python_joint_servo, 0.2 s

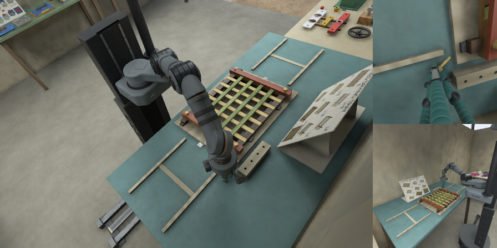R joints -28 49 61 66 -13 64 110, 643 -77 4, 0 7 -100, -48 87 6, 21. Torso joints 761. Base. Camera 895 -349 869, -53 33 -78, 70 69 -18
arm.servo_j([-0.483, 0.849, 1.072, 1.147, -0.223, 1.114, 1.921])
arm.gripper.move(0.021)
torso.move(0.761)
base.move(0.000, 0.000, 0.000)

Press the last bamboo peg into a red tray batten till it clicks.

arm.gripper.move(0.013)
